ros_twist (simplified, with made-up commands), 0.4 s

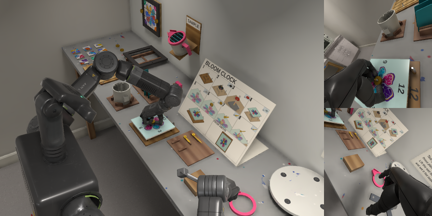R 436 -266 132, 0 0 -100, 91 42 0, 61, tips 15 -5 125, 15 99 125, 6 43 74, -10 41 65, -21 39 59. L 493 261 34, 0 0 -100, 67 -74 0, 14, tips 17 -26 106, 18 -67 108, 7 -43 74, -10 -40 66, -21 -39 60. Base. Camera -8 -670 979, 40 67 -63, 86 -51 0

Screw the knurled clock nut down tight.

right_twist: {linear: {x: 0.000, y: -0.001, z: 0.000}, angular: {x: 0.00, y: 0.00, z: 0.00}}
right_gripper: {position: 0.061}
right_thumb: {thumb_x: 0.000, thumb_y: 0.000, thumb_z: 0.000}
right_index: {index_x: 0.000, index_y: 0.000, index_z: 0.000}
right_middle: {middle_x: 0.000, middle_y: 0.000, middle_z: 0.000}
right_ring: {ring_x: 0.000, ring_y: 0.000, ring_z: 0.000}
right_little: {little_x: 0.000, little_y: 0.000, little_z: 0.000}
left_twist: {linear: {x: 0.002, y: 0.000, z: 0.002}, angular: {x: 0.00, y: 0.00, z: 0.07}}
left_gripper: {position: 0.014}
left_thumb: {thumb_x: 0.000, thumb_y: 0.000, thumb_z: 0.000}
left_index: {index_x: 0.000, index_y: 0.000, index_z: 0.000}
left_middle: {middle_x: 0.000, middle_y: 0.000, middle_z: 0.000}
left_ring: {ring_x: 0.000, ring_y: 0.000, ring_z: 0.000}
left_little: {little_x: 0.000, little_y: 0.000, little_z: 0.000}
cmd_vel: {linear: {x: 0.000, y: 0.000}, angular: {z: 0.000}}
